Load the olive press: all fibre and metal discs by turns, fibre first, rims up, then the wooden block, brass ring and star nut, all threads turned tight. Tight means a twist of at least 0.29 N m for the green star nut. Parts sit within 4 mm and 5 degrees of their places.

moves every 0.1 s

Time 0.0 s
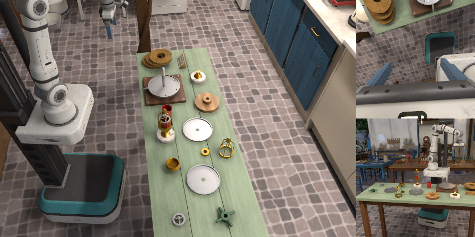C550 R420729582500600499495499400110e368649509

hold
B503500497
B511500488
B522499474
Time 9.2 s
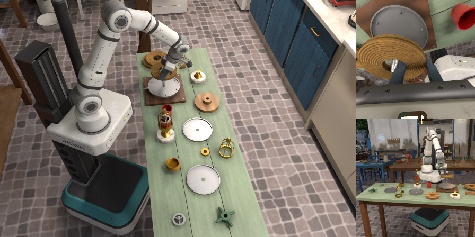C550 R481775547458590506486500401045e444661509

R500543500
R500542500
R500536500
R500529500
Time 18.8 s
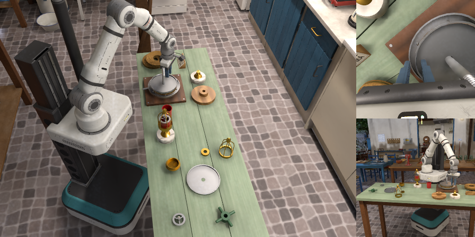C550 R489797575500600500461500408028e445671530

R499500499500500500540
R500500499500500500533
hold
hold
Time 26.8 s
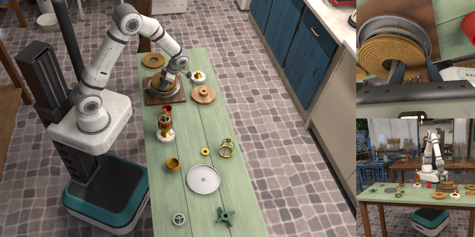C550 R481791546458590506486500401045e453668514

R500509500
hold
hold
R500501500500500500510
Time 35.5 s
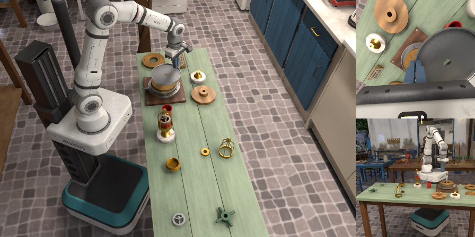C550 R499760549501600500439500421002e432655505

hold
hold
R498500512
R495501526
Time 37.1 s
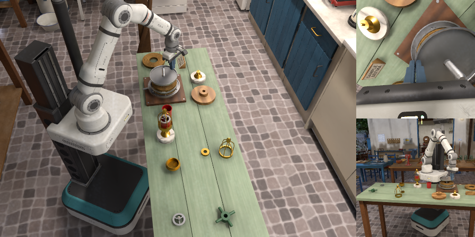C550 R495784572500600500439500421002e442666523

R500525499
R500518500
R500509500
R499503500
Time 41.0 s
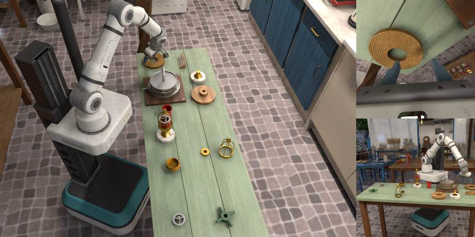C550 R459798611467591526439500421070e442678543

R495521504
R497519503
R499516501
R500514501
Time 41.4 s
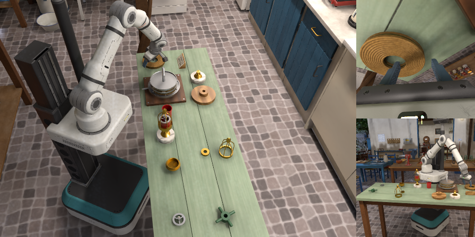C550 R458806612467591526439500421070e443683547

R500508500
hold
hold
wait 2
R500499500501500500460
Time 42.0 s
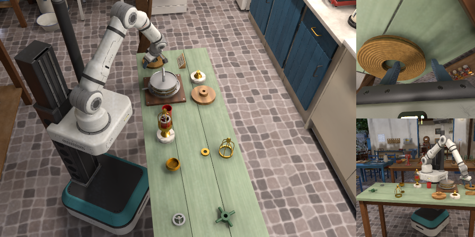C550 R458808612467591526439500421070e444684548

R500499500501500500460
R500499500500500500460
R500500500500500500460
R499500500500500500460
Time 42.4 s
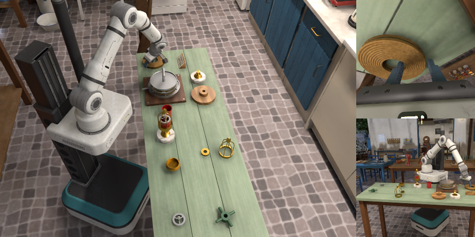C550 R458808612467591526439500421049e444684548

R500500500500500500460
R500500500500500500490
R500500500500500500490
R500500500500500500490
hold
R500494500
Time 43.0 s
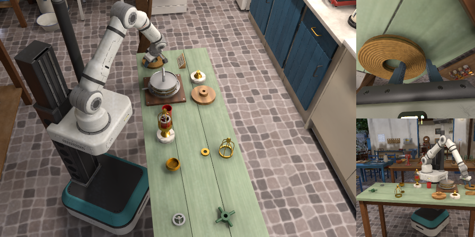C550 R458808612467591526439500421045e444684548

R500483499
R502469497500498500500
R506457492500494500500
R511450487500490500500
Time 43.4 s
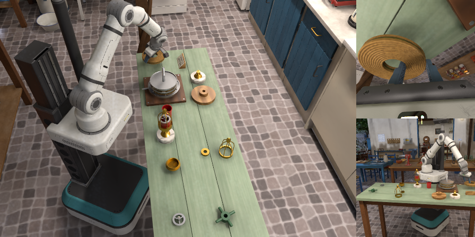C550 R459795610465591524443500418045e442678543

R515447483500487500500
R516447481500485500500
R516447480500484500500
R517447479500484500500
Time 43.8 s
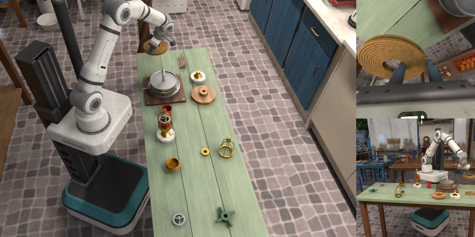C550 R466774602461591516461500408045e440670534

R518447478500484500500
R522456474500485500500
R528471468500486500500
R530485467500489500500
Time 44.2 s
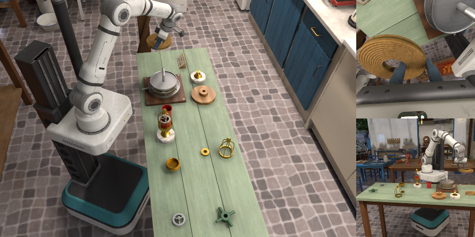C550 R474759593459591509478500402045e440666526

R526494472500492500500
R516499481500495500500
R507501491
R502500498
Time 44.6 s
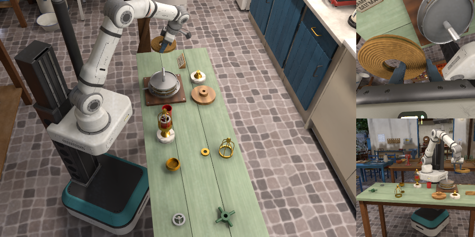C550 R481758584458591506486500401045e443666524

hold
hold
R500500488
R500501475
R501501461
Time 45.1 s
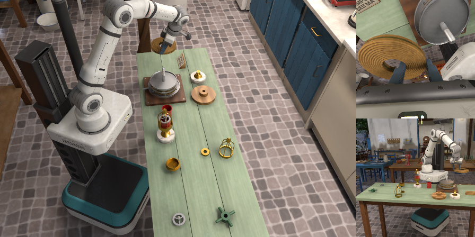C550 R481758580458591506486500401045e443665521

R501501455
R501502451
R501502450
R502503450
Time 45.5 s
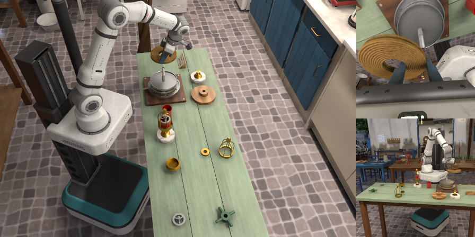C550 R481759561458591506486500401045e440660511

R501505454
R501513468
R501521483
R501528495
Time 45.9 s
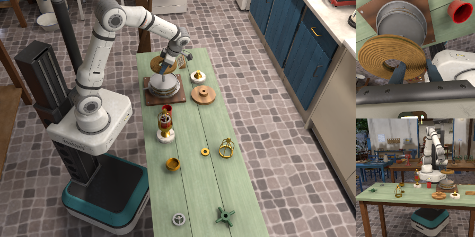C550 R481763547458591506486500401045e440658506

R500531499
R500535500
R500539500
R501535500
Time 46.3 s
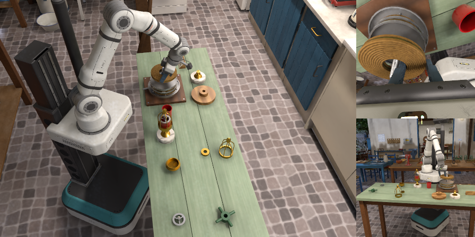C550 R481776547458590506486500401045e446663510

R500528500
R500520500
R500515500
R500508500
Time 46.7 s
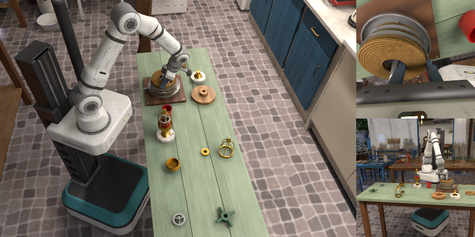C550 R481788547458590506486500401045e451666513

hold
hold
R500501500500500500510
R500501500500500500504
hold
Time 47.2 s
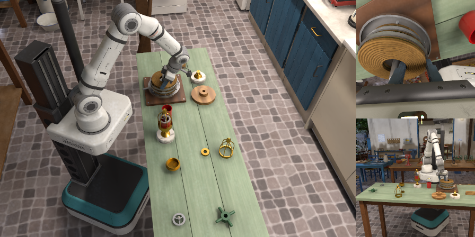C550 R481789547458590506486500401048e452667513

hold
R501496500
R505486499
R513477498500499498500
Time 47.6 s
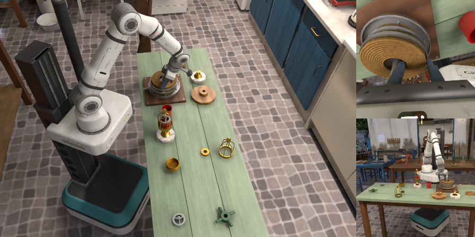C550 R482787547458590506486500401049e451666512

R521474496500498497500
R534481492500497494500
R549491488499495490500
R558499485499493488500
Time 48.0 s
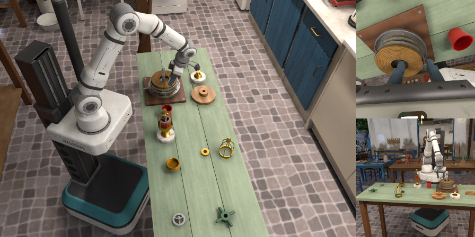C550 R495779543465594504490500400049e451665509

R562503485499492487500
R562508485500492486500
R561513485500492486500
R559520486500492486500
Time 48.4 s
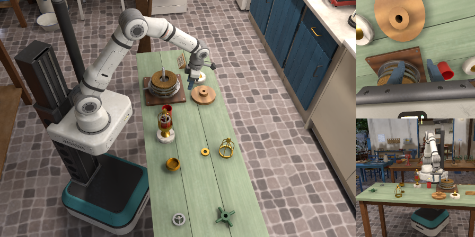C550 R520782537482598500502501400049e460671508

R557525487500492487500
R548526489501493488500
R537523492501495491500
R522516495501497494500
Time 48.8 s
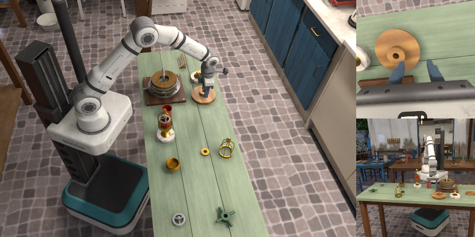C550 R539791532497600500511501401049e469679508

R510508498500499497500
hold
hold
hold
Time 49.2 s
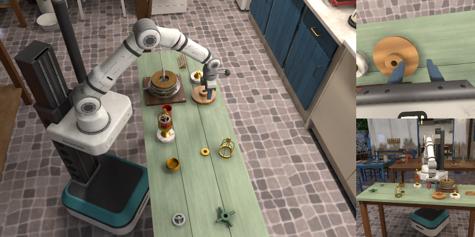C550 R542793532500600500512500401049e471680508

R497501508500500500523
R495500517
R492500527
R491500530
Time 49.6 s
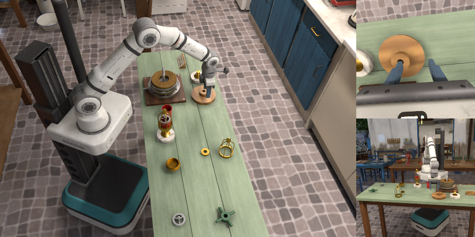C550 R540793538500600500512500401061e470681511

R491500527
R493500520
R497500511
R499500504
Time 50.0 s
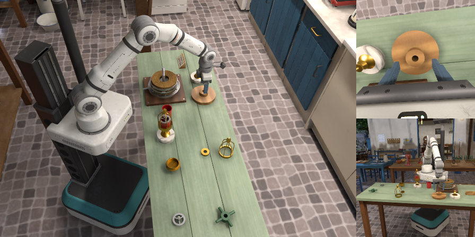C550 R538794546500600500512500401072e469681515

hold
hold
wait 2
R500509499
R501517499
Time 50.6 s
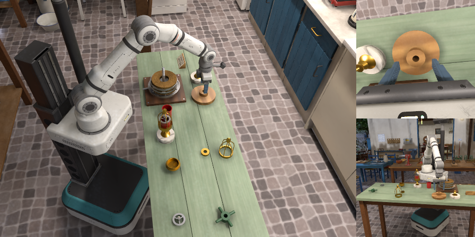C550 R538794546500600500512500401072e469682515

R501521500
R501519500
R499516500
R499514500
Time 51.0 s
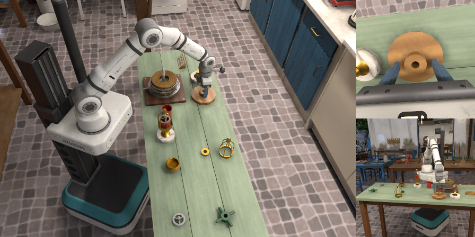C550 R538802546500600500512500401072e472686516

R500509500
hold
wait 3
R500499500500500500460
R500499500500500500460
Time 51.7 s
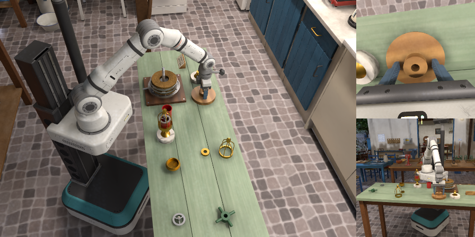C550 R538805546500600500512500401072e473687517

R500500500500500500460
hold
R500500500500500500460
R499499500500500500460
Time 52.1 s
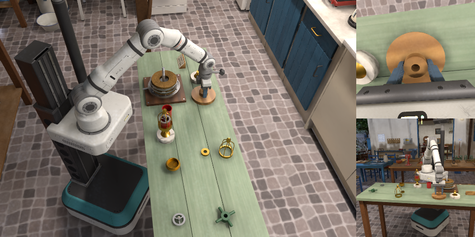C550 R538805546500600500512500401049e473687517

R499499500500500500490
R500499500500500500490
R500497500500500500490
R500487500
R498475500
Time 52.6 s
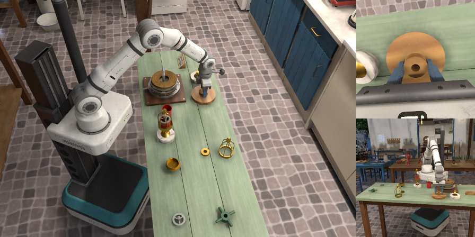C550 R538803546500600500512500401049e472686517

R492461499
R485453498
R479447498
R475446498
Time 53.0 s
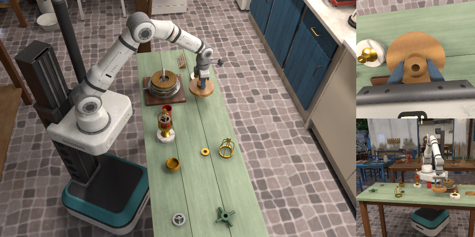C550 R533786546500600500512500401049e463675513

R473446497
R472446497
R471447497
R469450497
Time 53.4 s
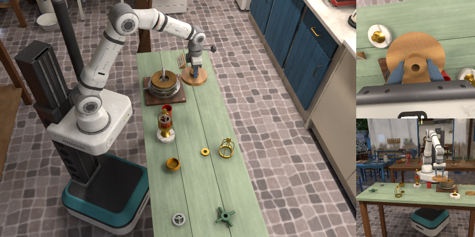C550 R522764545500600500512500401049e448663508

R460464496
R452480495
R456493495
R467497496
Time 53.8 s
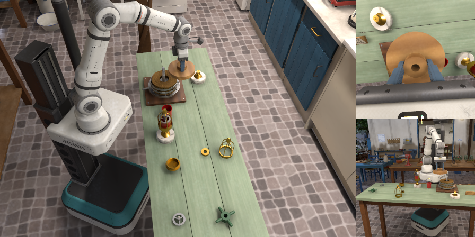C550 R505755543500600500512500401049e432655502

R483499498
hold
R499500500
R500500500
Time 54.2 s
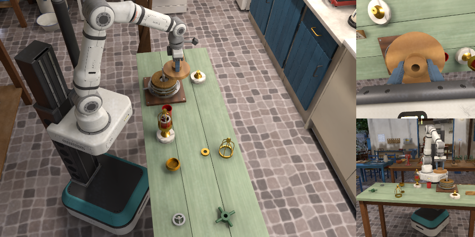C550 R500755542500600500512500401049e429653501

hold
R495499504
R487500512
R476501521
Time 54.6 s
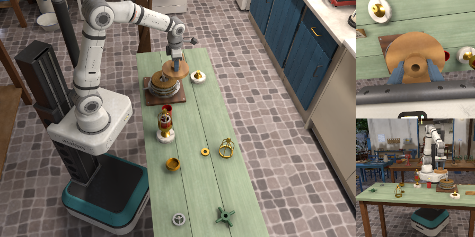C550 R498755544500600500512500401049e428653501

R468501527
R466504528
R469506526
R477510519
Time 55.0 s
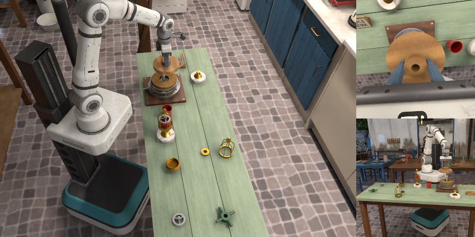C550 R486757555500600500512500401049e424652503

R488513510
R496515503
R500517500
R501522500
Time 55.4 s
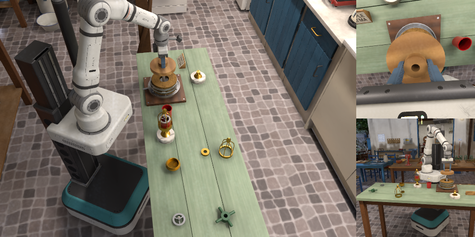C550 R483763558500600500512500401049e425653506

R501529500
R500533500
R500532500
R499526499
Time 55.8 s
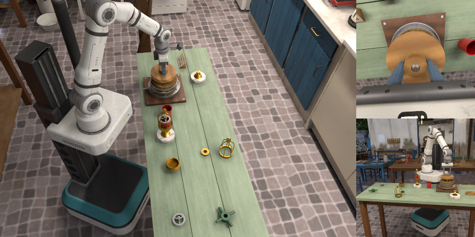C550 R483774558500600500512500401049e430656511

R500519499
R500511500
R500505500
hold
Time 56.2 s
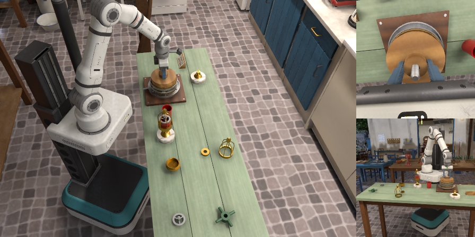C550 R483781558500600500512500401049e433658513

hold
R500500500500500500515
hold
hold
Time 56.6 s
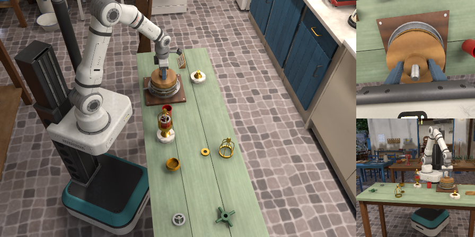C550 R483781558500600500512500401061e433658514

hold
R499498500
R499488500
R501478498
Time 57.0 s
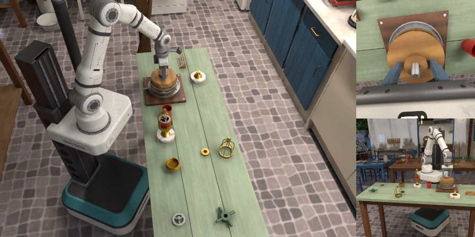C550 R483779558500600500512500401064e432657513

R511474490
R522478481
R534488472
R541496465
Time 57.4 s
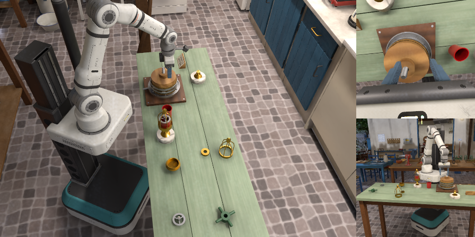C550 R492771549500600500512500401064e432656507

R544500460
R543500458
R540500456500500499500
R538500455
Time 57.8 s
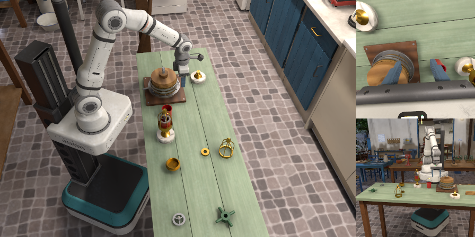C550 R509771532500600501512501401064e440658502

R534500452
R532500451
R529500449
R527500448
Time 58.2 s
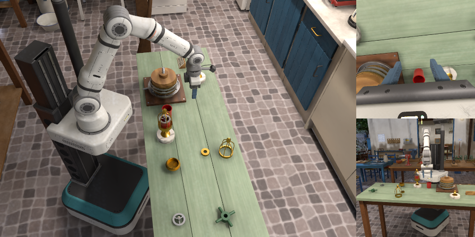C550 R521771512500600501512501401064e446659496

R525504447
R523507446
R519513446
R516517447
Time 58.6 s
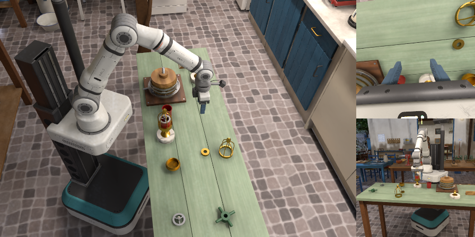C550 R530775490500600501512501401064e453663488

R512523448
R510527450
R506532451499500500500
R504534452
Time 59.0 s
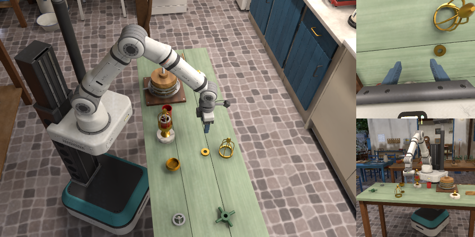C550 R533787470499600501512501401064e461668479

R503535453
R503534456
R502528464
R501520474
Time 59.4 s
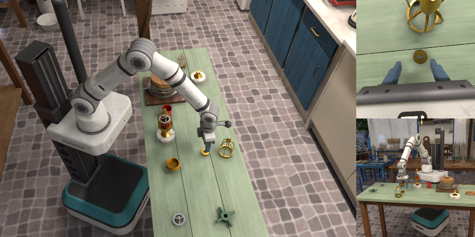C550 R534798455499600501512501401064e468676469

R500509486
R500503495
hold
hold
hold
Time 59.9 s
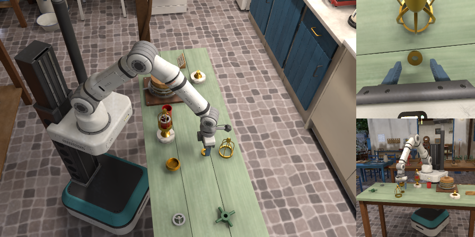C550 R534801452500600501512501401064e470677467

R500507501
R500514501
R499518501
R499516501
